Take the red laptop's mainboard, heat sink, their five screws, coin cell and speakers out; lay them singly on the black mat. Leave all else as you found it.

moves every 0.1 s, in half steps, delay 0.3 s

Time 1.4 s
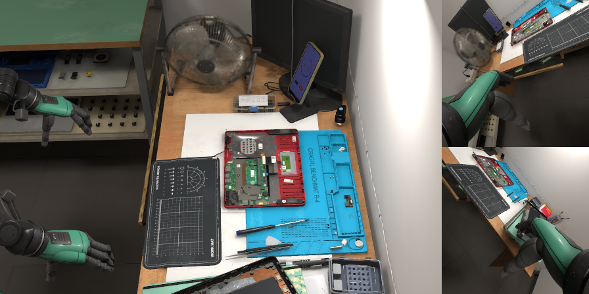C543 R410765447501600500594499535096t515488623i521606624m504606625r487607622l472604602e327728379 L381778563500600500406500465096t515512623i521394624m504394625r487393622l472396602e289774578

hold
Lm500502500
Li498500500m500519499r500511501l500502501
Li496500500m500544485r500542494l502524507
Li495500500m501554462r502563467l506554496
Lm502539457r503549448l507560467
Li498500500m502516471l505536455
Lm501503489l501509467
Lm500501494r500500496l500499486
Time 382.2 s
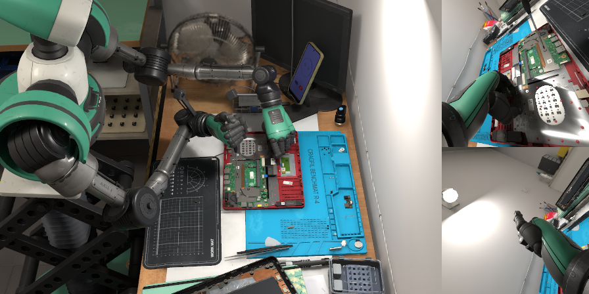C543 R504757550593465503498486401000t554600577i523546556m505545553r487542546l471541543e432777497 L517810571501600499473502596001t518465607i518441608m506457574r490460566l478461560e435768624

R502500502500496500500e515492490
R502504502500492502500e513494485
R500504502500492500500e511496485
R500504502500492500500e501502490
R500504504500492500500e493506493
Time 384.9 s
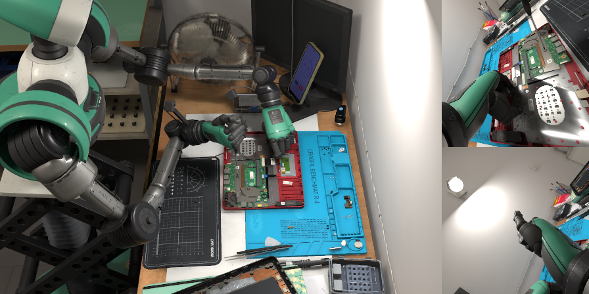C543 R503758554588465533530486405000t554600577i523546556m505545553r487542546l471540543e432778484 L517810571501600499473502596001t518465607i518441608m506457574r490460566l478461560e435768624

R495502507500470500500
R494500505500474498500
R496500504502480498500
hold
hold
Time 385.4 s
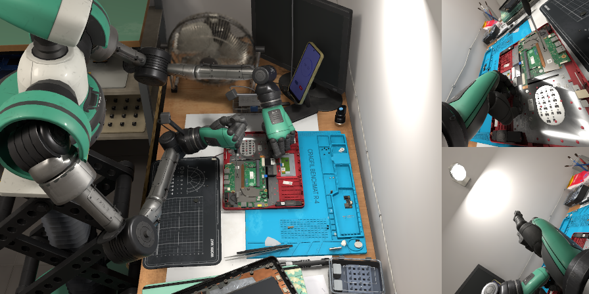C543 R501758557575465557556486418000t554600577i523546556m505545553r487542546l471540544e432775471 L517810571501600499473502596001t518465607i518441608m506457574r490460566l478461560e435768624

L498512502i499498503
R502502500
R502502500500500500500
hold
R502500500
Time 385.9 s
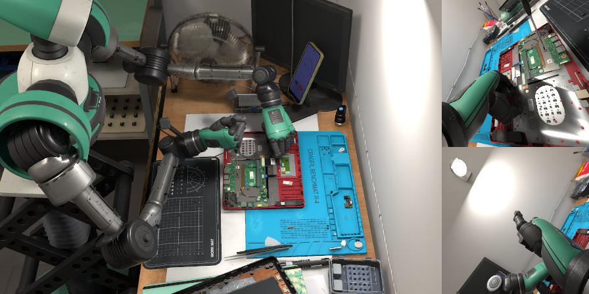C543 R500758557570464561561486422000t554600577i523546556m505545553r487542546l471540543e433775469 L517810571501600499473502596001t518465607i518442608m506457574r490460566l478461560e435768624

R500500502500494500500 Li499497502
R498500502500486500500
R494500503500478498500
R492500505502474498500
R492502505500470500500
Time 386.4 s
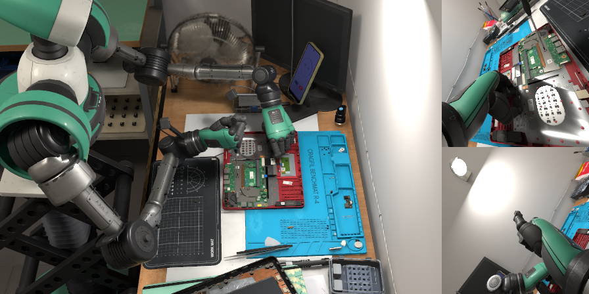C543 R500758558569465563563486424000t554600577i523546556m505545553r487542546l471540543e433774467 L517810571501600499473502596001t518465607i518441608m506457574r490460566l478461560e435768624

R492502505500468500500
R492502503500468500500
R492502503500468500500
R492502503500468500500
R492500503500468500500
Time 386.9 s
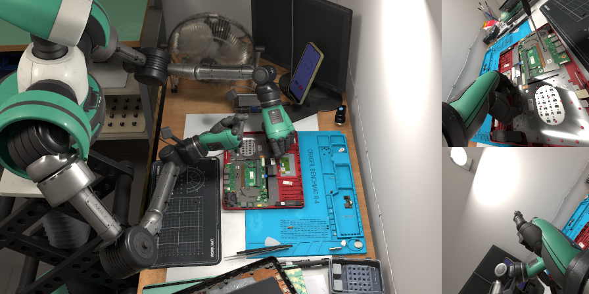C543 R497758559551464578580486441000t554600577i523546556m505545553r487542546l471540543e434770458 L517810571501600499473502596001t518465607i518441608m506457574r490460566l478461560e435768624

R492500501500468500500
R492500501500470500500
R494502501500476500500
R496502500500482500500
R500502500498490500500
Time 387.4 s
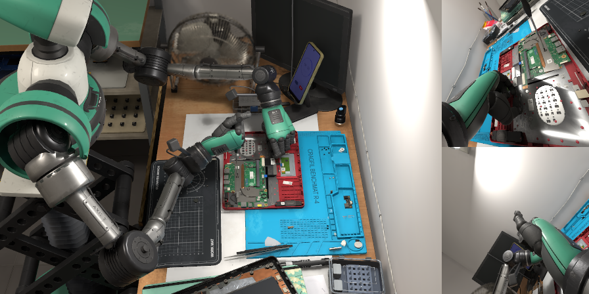C543 R494758560528464589593486465000t554600577i523546556m505545553r487542546l471540543e436763450 L517810571501600499473502596001t518465607i518441608m506457574r490460566l478461560e435768624

R500500500
hold
hold
hold
hold
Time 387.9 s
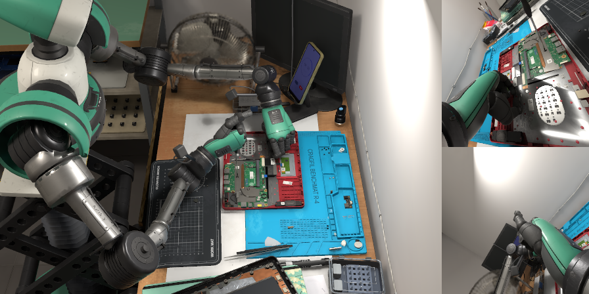C543 R493758560518464592596486476000t554600577i523546556m505545553r487542546l471540543e436761448 L517810571501600499473502596001t518465607i518441608m506457574r490460566l478461560e435768624

hold
hold
hold
R502498500
hold
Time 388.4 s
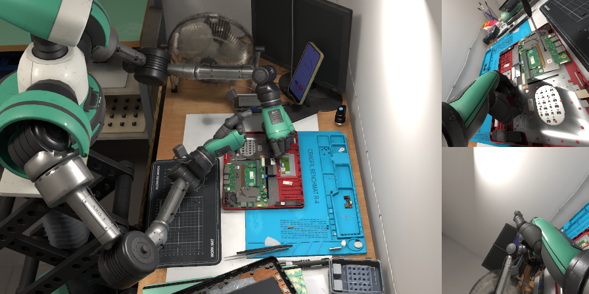C543 R493758560518464592596486475000t554600577i523546556m505545553r487542546l471540543e436761448 L517810571501600499473502596001t518465607i518441608m506457574r490460566l478461560e435768624

hold
R500498500
hold
R502496502
R502496502
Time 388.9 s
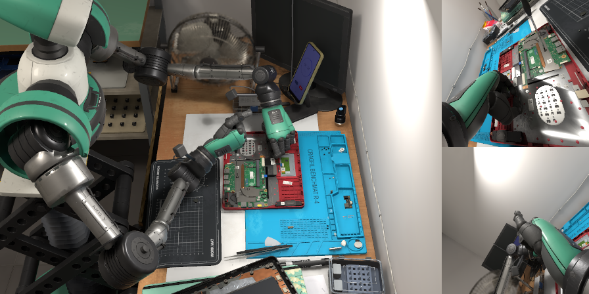C543 R493758560518465592596486475000t554600577i523546556m505545553r487542546l471540543e436761448 L517810571501600499473502596001t518465607i518441608m506457574r490460566l478461560e435768624

R502494500
R502494500
R502494500
hold
hold
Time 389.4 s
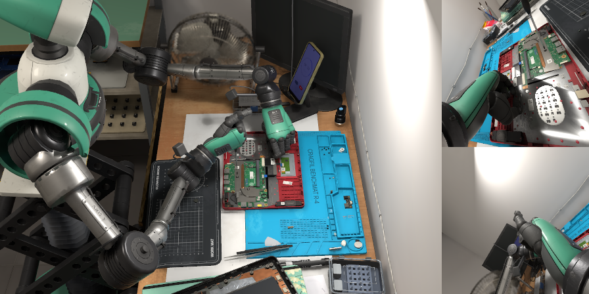C543 R493757560518465592596486475000t554600577i523546556m505545553r487542546l471540543e436761447 L517810571501600499473502596001t518465607i518441608m506457574r490460566l478461560e435768624

hold
R500502500
R500504498
R500506498
R502506500
hold
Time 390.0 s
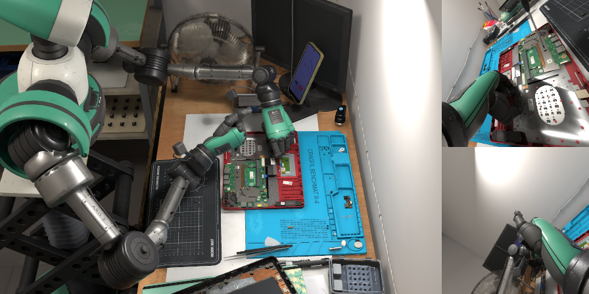C543 R493756560518464592596486475000t554600577i523546556m505545553r487542546l471540543e436761447 L517810571501600499473502596001t518465607i518441608m506457574r490460566l478461560e435768624

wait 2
R502502502
R502502504
R502502504
R500502502
hold
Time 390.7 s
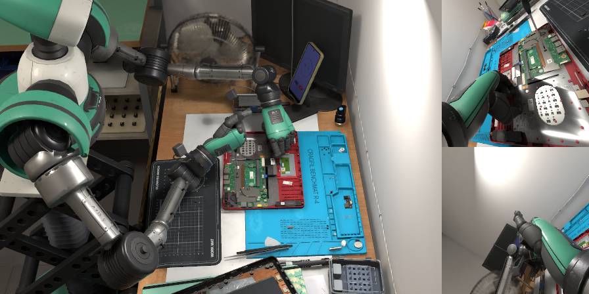C543 R493757560518464592596486475000t554600577i523546556m505545553r487542546l471540543e436761448 L517810571501600499473502596001t518465607i518441608m506457574r490460566l478461560e435768624

hold
hold
R502502500
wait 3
R502500500
hold
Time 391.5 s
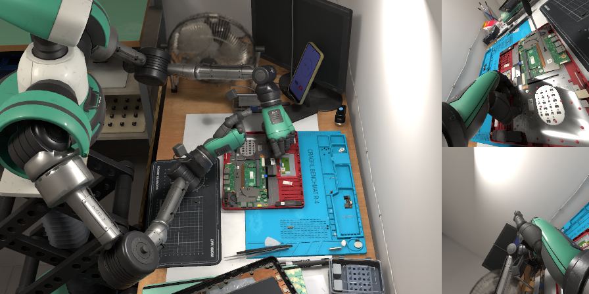C543 R493758561518465592596486475000t554600577i523546556m505545553r487542546l471540543e436761448 L517810571501600499473502596001t518465607i518441608m506457574r490460566l478461560e435768624

hold
hold
R502502500
hold
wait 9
R500502500
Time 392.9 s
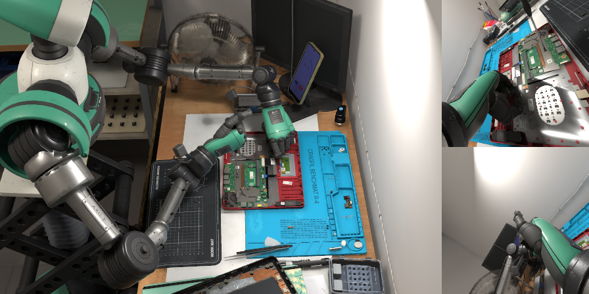C543 R493758561518465592596486475000t554600577i523546556m505545553r487542546l471540543e436761448 L517810571501600499473502596001t518465607i518441608m506457574r490460566l478461560e435768624

hold
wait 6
Li500497502
R502502500
hold
Li499497502
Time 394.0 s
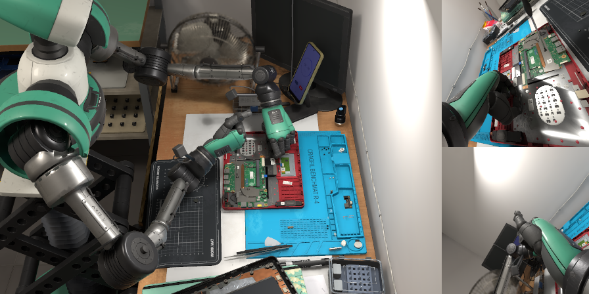C543 R493758560518465592596486475000t554600577i523546556m505545553r487542546l471540543e436761448 L517810571501600499473502596001t518465607i518441608m506457574r490460566l478461560e435768624

hold
hold
Li499498502
R502498502
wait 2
Li499498503
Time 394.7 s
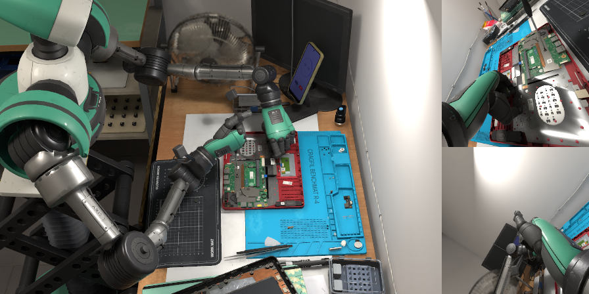C543 R493758561518465592596486475000t554600577i523546556m505545553r487542546l471540543e436761448 L517810571501600499473502596001t518465607i518441607m506457574r490460566l478461560e435768624

R500498500
hold
R502498500
R502498500
R502496500
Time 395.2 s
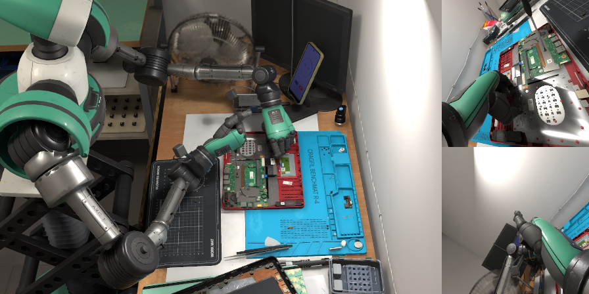C543 R493758561518464592596486475000t554600577i523546556m505545553r487542546l471540543e436761448 L517810571501600499473502596001t518465607i518441608m506457574r490460566l478461560e435768624

R502496500
R502496500
R502494500
R500494500
R500496500
hold
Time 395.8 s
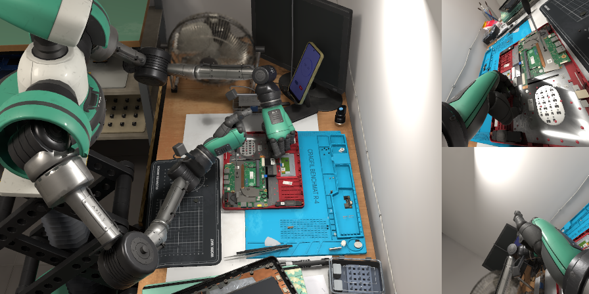C543 R493757561518465592596486475000t554600577i523546556m505545553r487542546l471540543e436761448 L517810571501600499473502596001t518465607i518441608m506457574r490460566l478461560e435768624

hold
R502502500
R502504498
R502506498
R502506500
hold
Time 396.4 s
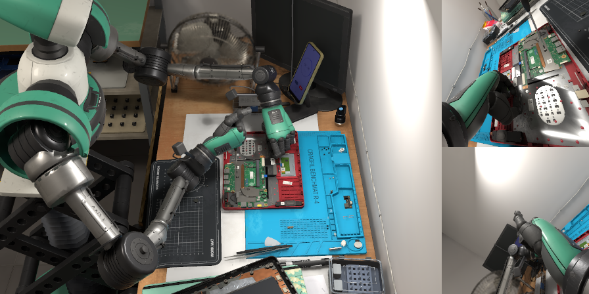C543 R493756560518464592596486475000t554600577i523546556m505545553r487542546l471540543e436761447 L517810571501600499473502596001t518465607i518441608m506457574r490460566l478461560e435768624

hold
hold
R500502502
R500502504
R502504504
R502502502
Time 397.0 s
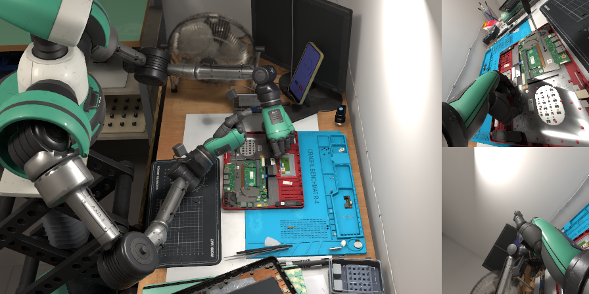C543 R493757560518464592596486475000t554600577i523546556m505545553r487542546l471540543e436761448 L517810571501600499473502596001t518465607i518441608m506457574r490460566l478461560e435768624

hold
hold
hold
R502502500
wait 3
R502500498
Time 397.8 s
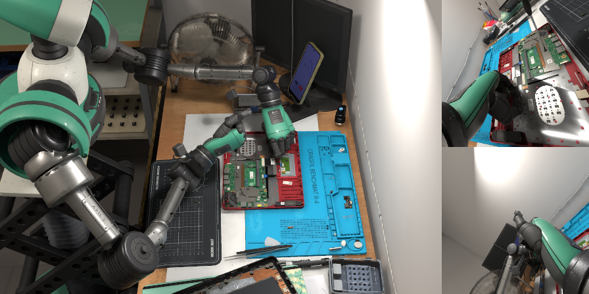C543 R493758561518465592596486475000t554600577i523546556m505545553r487542546l471540543e436761448 L517810571501600499473502596001t518465607i518441608m506457574r490460566l478461560e435768624

hold
hold
hold
hold
R502502500
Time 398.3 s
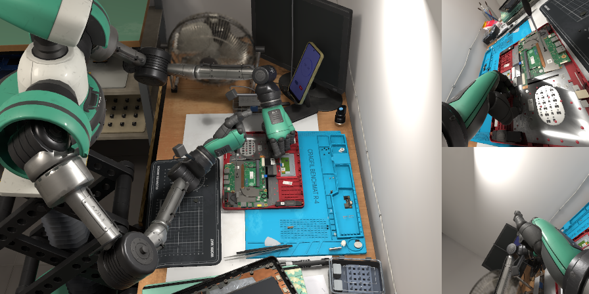C543 R493758560518465592596486475000t554600577i523546556m505545553r487542546l471540543e436761448 L517810571501600499473502596001t518465607i518441608m506457574r490460566l478461560e435768624

hold
hold
hold
hold
hold
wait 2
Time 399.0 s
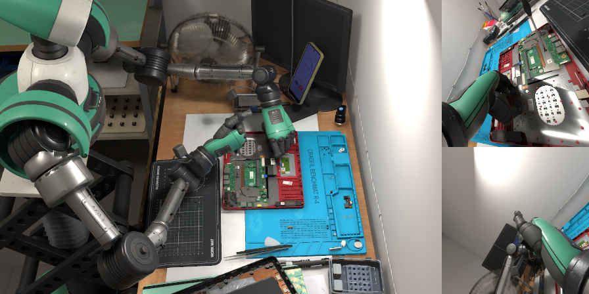C543 R493758560518465592596486475000t554600577i523546556m505545553r487542546l471540543e436761448 L517810571501600499473502596001t518465607i518441608m506457574r490460566l478461560e435768624

hold
hold
R500502502
hold
hold
R502500500
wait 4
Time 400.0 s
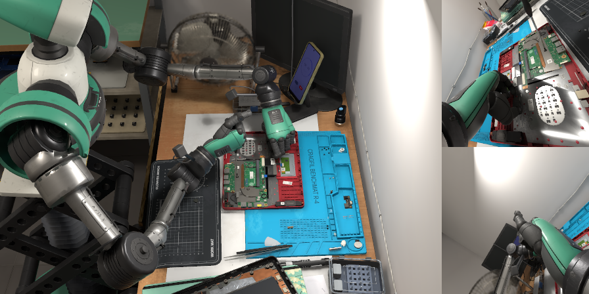C543 R493758560518464592596486475000t554600577i523546556m505545553r487542546l471540543e436761448 L517810571501600499473502596001t518465607i518441608m506457574r490460566l478461560e435768624

R502498500 Li500497502
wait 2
Li499497502
R500498500
hold
R502498500
R502498500
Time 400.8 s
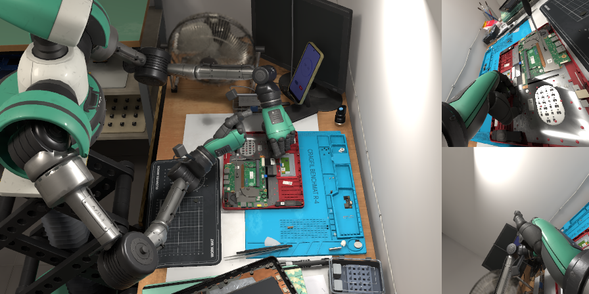C543 R493758560518465592596486475000t554600577i523546556m505545553r487542546l471540543e436761448 L517810571501600499473502596001t518465607i518441608m506457574r490460566l478461560e435768624

R502496500
R500494500 Li499498503
R502494500
R502494500
hold
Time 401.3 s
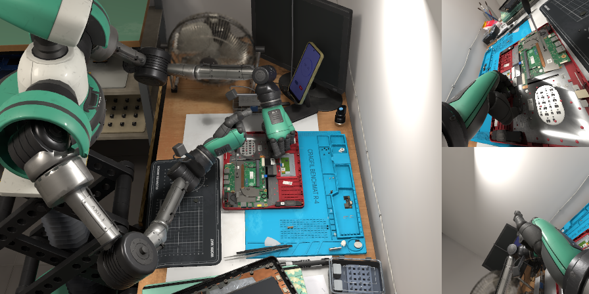C543 R493757560518465592596486475000t554600577i523546556m505545553r487542546l471540543e436761447 L517810571501600499473502596001t518465607i518441608m506457574r490460566l478461560e435768624

R500498502
hold
hold
hold
Le496512482
Le492520465
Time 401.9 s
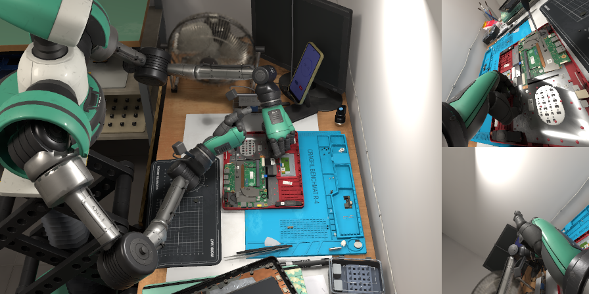C543 R493756560518465592596486475000t554600577i523546556m505545553r487542546l471540543e436761447 L517810571501600499473502596001t518465607i518441608m506457574r490460566l478461560e435768624

Le489524455
Le491522455
hold
hold
hold
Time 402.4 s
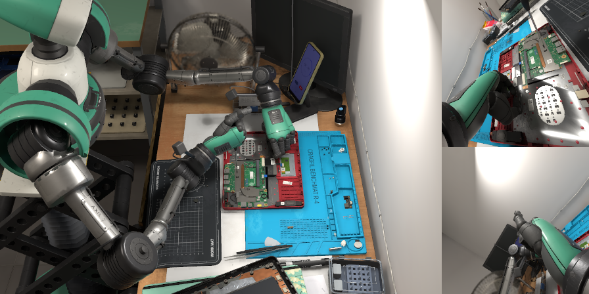C543 R493756560518464592596486475000t554600577i523546556m505545553r487542546l471540543e436761447 L517810571501600498473502596001t518465607i518441608m506457574r490460566l478461560e433772616

R500496500500494498500 L498510502
R498492498500486498500 L498506502
R494486497500476500500 L498498500
R490478497502466500500e520458476 L500490498502502502500
R485474495500460498500e523448474 L501484486502506502500
R485474493500456498500e526442477 L503482470502510500500i500500499
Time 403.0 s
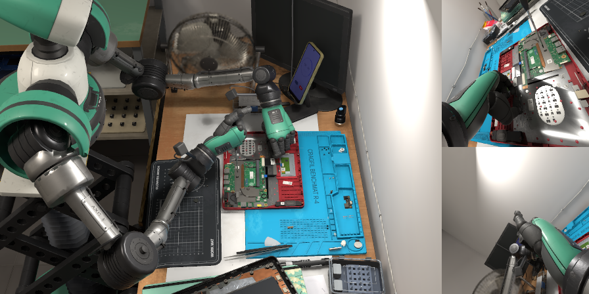C543 R492755560512464593597486481000t554600577i523546556m505545553r487542546l471540543e437758445 L517810571501600499473501596001t518465607i518441609m506457574r490460566l478461560e433773615

R483474490500458500500 L505486447502514500500i501502498
R484476483500462500500 L507490429500520500500e538476474
R481484472500472498500 L506494417500526502500i500501499e546466479
R482490458500480498500 L508496415502526500500e547464471
R479496446 L506500419502524500500
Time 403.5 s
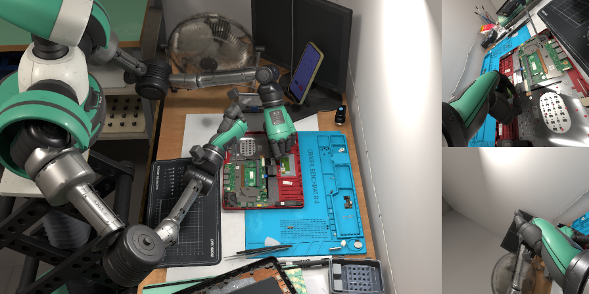C543 R488749559483463591598485512000t554600577i523546556m505545553r487542546l471540543e442748441 L517807566500600500479500598001t518465607i518440609m506457574r490460566l478461560e437771612

R478496440 L505502427500522500500
R478500440 L503508447500516500500
R480500446 L501512468500510500500
R486500461 L501514488
R491498475 L502510498
